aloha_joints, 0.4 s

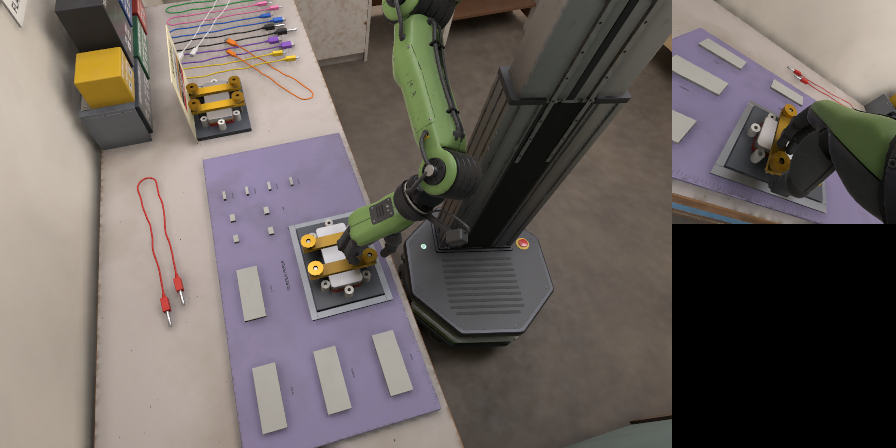R joints -24 39 103 -81 101, 279 -459 74, -1 2 -100, 8 -100 -2, 37, tips 15 21 124, 23 74 126, 7 73 125, -10 40 66. Torso joints 921. Base. Camera 602 -534 728, -51 2 -86, 3 100 1
[-0.425, 0.680, 1.805, -1.422, 1.766, 0.39, 0.015, 0.021, 0.124, 0.023, 0.074, 0.126, 0.007, 0.073, 0.125, -0.010, 0.040, 0.066, 0.921, 0.000, 0.000, 0.000]

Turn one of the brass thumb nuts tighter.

[-0.571, 0.774, 1.828, -1.089, 1.559, 0.38, 0.015, 0.021, 0.124, 0.024, 0.073, 0.126, 0.007, 0.073, 0.126, -0.010, 0.040, 0.065, 0.921, 0.000, 0.000, 0.000]
